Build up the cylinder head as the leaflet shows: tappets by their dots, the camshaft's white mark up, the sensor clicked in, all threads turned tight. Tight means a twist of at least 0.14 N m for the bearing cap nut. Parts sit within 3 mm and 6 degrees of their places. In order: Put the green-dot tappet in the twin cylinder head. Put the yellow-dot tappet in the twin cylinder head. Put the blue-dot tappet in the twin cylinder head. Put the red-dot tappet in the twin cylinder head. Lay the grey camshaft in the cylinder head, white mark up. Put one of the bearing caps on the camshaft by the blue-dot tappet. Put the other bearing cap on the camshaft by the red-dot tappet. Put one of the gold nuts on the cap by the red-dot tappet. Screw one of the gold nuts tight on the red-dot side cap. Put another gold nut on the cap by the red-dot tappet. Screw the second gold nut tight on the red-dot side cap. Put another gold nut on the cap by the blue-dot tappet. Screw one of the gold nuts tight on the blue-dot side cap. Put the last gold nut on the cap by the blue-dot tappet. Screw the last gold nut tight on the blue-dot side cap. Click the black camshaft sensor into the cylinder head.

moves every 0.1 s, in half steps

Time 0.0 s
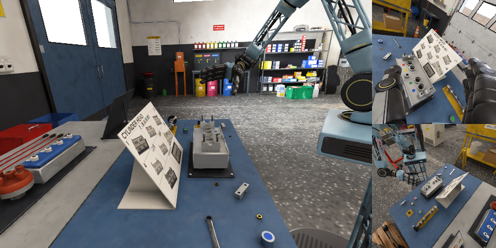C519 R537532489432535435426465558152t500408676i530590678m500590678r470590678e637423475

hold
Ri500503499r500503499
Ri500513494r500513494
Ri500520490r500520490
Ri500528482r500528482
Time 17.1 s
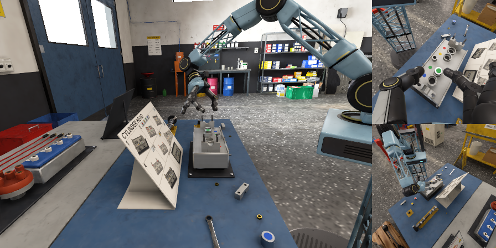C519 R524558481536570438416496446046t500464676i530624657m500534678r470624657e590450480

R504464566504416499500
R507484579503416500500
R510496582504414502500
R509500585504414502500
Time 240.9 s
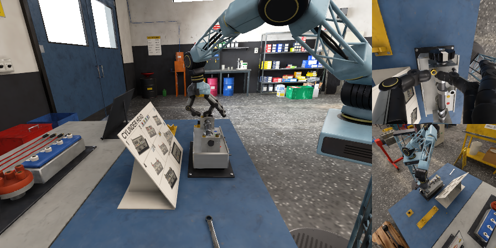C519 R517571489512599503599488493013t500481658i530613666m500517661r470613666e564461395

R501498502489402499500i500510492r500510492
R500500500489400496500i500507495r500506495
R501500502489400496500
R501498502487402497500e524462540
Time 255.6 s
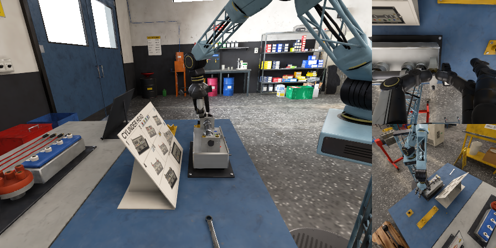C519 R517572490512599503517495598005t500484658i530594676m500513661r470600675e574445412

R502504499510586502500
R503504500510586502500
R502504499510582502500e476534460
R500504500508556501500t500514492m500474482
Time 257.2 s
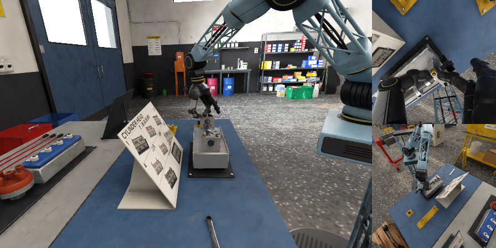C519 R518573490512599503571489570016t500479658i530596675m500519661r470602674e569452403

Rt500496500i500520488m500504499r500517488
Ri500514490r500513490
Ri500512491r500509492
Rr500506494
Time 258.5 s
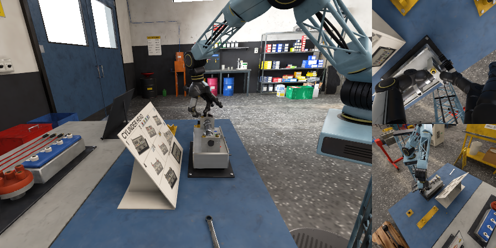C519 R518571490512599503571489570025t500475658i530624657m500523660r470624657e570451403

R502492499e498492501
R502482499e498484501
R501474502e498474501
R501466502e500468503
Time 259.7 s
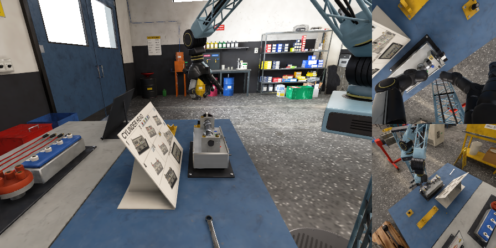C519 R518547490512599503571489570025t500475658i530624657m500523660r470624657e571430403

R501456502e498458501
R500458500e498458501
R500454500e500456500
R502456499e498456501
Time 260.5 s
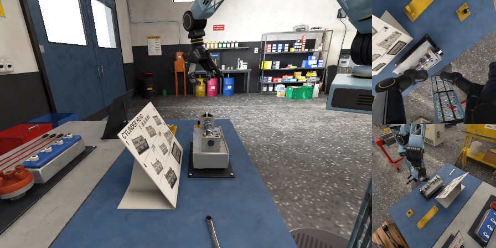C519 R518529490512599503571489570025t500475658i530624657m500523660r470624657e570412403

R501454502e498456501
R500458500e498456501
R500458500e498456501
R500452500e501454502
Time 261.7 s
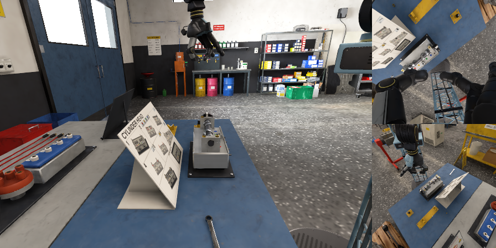C519 R518503490512599503571489570025t500475658i530624657m500523660r470624657e570385403

R501478502e496472501
R500486500
hold
hold
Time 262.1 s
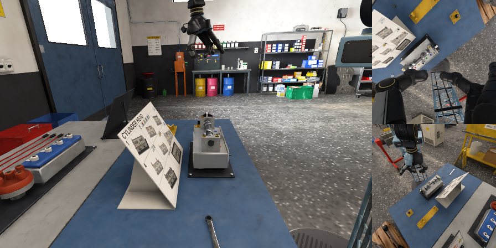C519 R518501490512599503571489570025t500475658i530624657m500523660r470624657e570381403

hold
hold
B507500500
B519500500
B534500500
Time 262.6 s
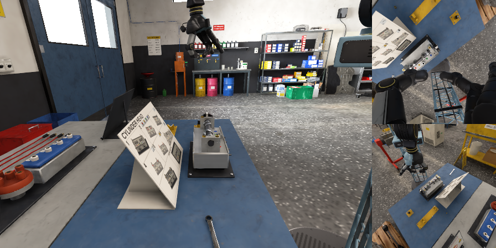C519 R516500491512599504571489570024t500475658i530624657m500523660r470624657e568381405

B547500499
B557500499
B562500500
B563500500
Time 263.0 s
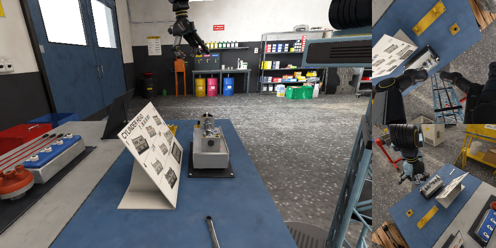C519 R498501505512599503570489570024t500475658i530624657m500523660r470624657e551381418

B560500500
B553500500
B541500501
B527500501
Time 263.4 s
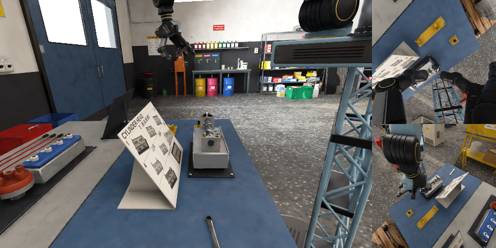C519 R481501518512599503570489570024t500475658i530624657m500523660r470624657e534381431

hold
hold
hold
hold
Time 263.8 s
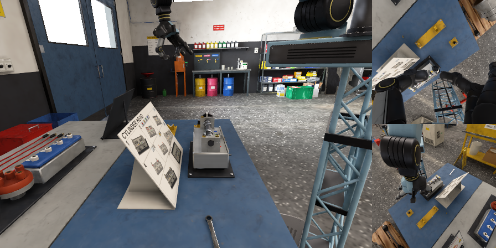C519 R479500520512599503570489570024t500475658i530624657m500523660r470624657e532381433

hold
hold
hold
hold
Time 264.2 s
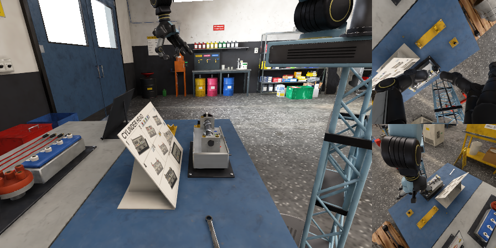C519 R479500519512599503570489570024t500475658i530624657m500523660r470624657e532381433

hold
R500494500
R499486498
R491474495500498500500
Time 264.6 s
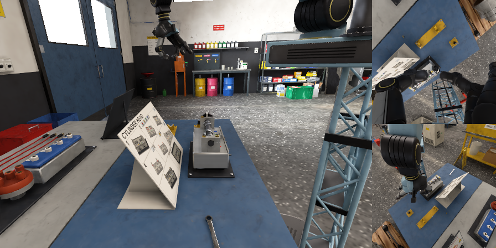C519 R479499519512599503570489570024t500475658i530624657m500523660r470624657e532381433

R479466486500496500500
R454460471498494501500
R429462456498490501500
R407472444500486503500
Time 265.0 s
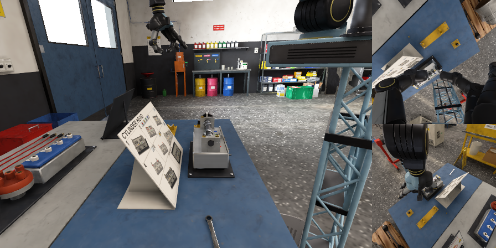C519 R470492514511599503567490573024t500475658i530624657m500523660r470624657e533380431

R395490435500484503500e477532480
R403518439498482504500e469542484
R419548450498482504500e465546492
R445584467498484504500e464546500
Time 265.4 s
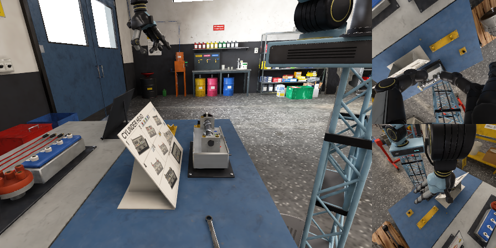C519 R451495502509599504558491581024t500475658i530624657m500523660r470624657e528388428

R465610479498484504500e464548503
R479628486498484504500e464550506
R481632489497484505500e463554509
R485634491497484505500
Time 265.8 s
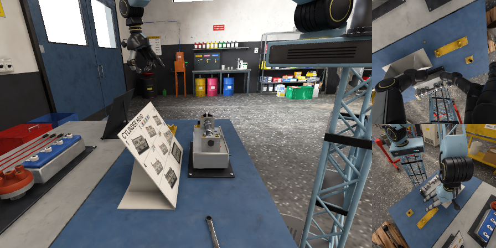C519 R444518498507600504548493587024t500475658i530624657m500523660r470624657e519399429

R485636491499484506500
R487636493499484506500
R485634491498484504500e464570516
R485634494498484504500e464576519
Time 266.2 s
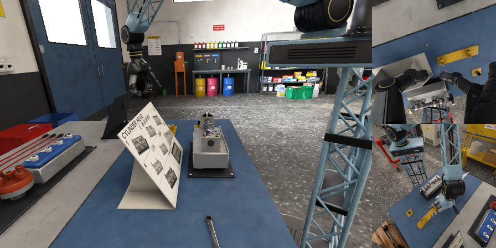C519 R441546496505600503538495592025t500475658i530624657m500523660r470624657e512413432

R484636492498484504500e465582517
R485636491499484506500
R485634491499484506500
R485634491498484504500
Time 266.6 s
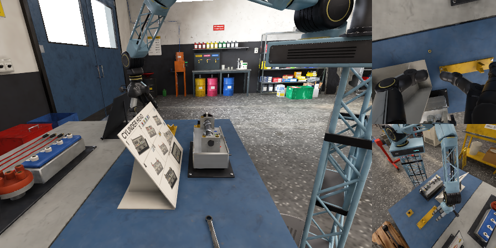C519 R437573493503600502527497596025t500475658i530624657m500523660r470624657e505430436

R485632494497484505500e475594530
R487626493497486505500
R489612496498488504500
R492586496500492503500
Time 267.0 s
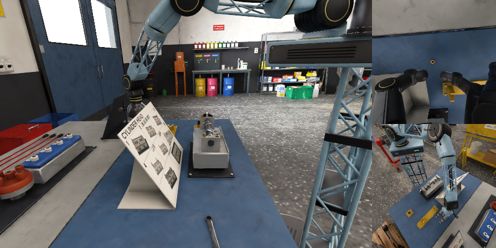C519 R434598491502600500517499599025t500475658i530624657m500523660r470624657e501449442

R497558500
R498530501
R501512502500500503500
hold
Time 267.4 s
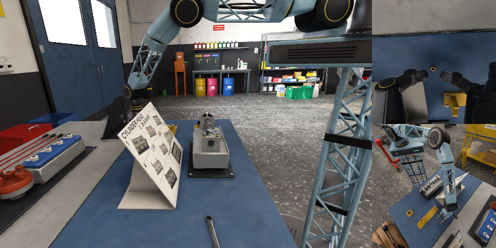C519 R433607491501600500515499599025t500475658i530624657m500523660r470624657e500456443

hold
hold
R502506499
R502514499500502500500
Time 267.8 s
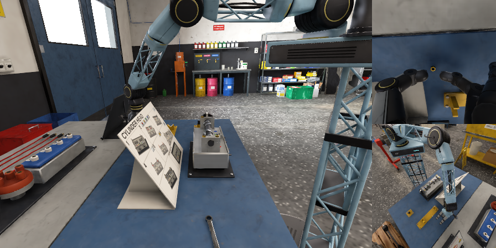C519 R433607491501600500515500599025t500475658i530624657m500523660r470624657e500456444

R503526498500506500500
R502530499
R503530500500504500500
R503524500
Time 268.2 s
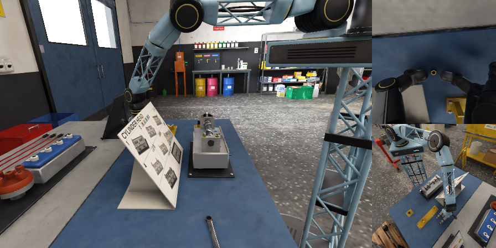C519 R434612491501600500518499598025t500475658i530624657m500523660r470624657e500460444

R500514500
R500506500
R501502502
hold
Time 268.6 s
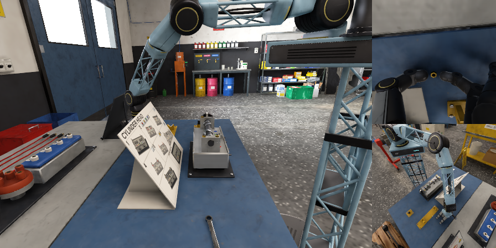C519 R434614491501600500519500598024t500475658i530624657m500523660r470624657e500462445

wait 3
R503500500500502500500t500501500
R503500500500504500500
R503500500
hold
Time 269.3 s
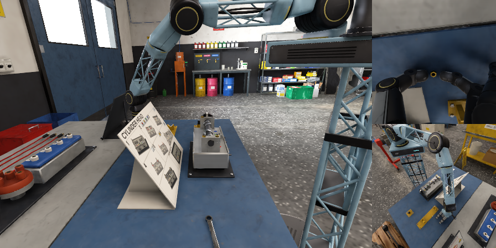C519 R434614491501600500521500598024t500476658i530624657m500523660r470624657e500462444

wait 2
Rt500503500m500496500
Rt500505500m500495500
Rm500495500
Rt500504500m500495500
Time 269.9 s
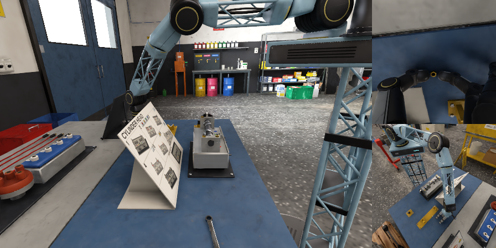C519 R434614491501600500520500598016t500479658i530624657m500518660r470624657e500462444

Rt500503500m500495500
Rt500503500m500495500
Rt500504500m500495500
Rt500504500m500495500
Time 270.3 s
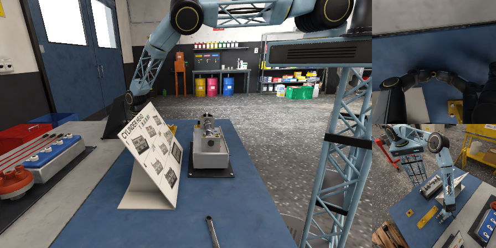C519 R434614491501600500520500598007t500483659i530624657m500513661r470624657e500462444

Rt500500499i500499501m500498499
Rt500501498i500496504m500495497r500496504
Ri500493506r500493506
R500496500t500504498i500492506m500494497r500492507
R500490500i500492506r500492506
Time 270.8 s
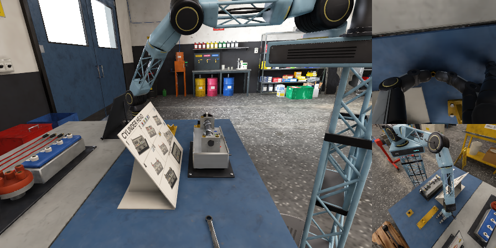C519 R434614491501600500520499598006t500482657i530618662m500512660r470618663e500461444

R502482499i500492506m500496498r500494504
R500464500i500492505r500495503
R500442500i500492505r500494504e505452483
R501420502i500492505r500492505e507438477
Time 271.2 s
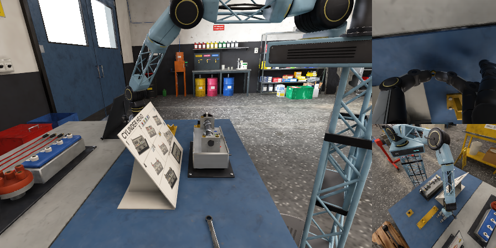C519 R434607491500600500520500598006t500483658i530609669m500512660r470611668e500455443

R502402499i500493504e509422480
R500388500i500493504e513412482
R501382502r500496502
R500380500
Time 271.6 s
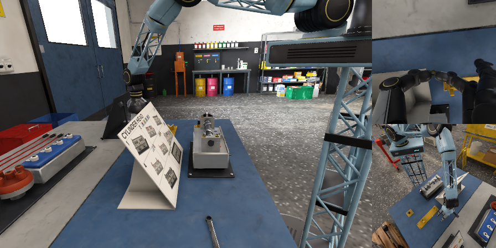C519 R435586491500600500521500598006t500483658i530601673m500512660r470604672e502438439

R500380500
R501380502r500497501
R501380502e528426480
R500380500e529430479
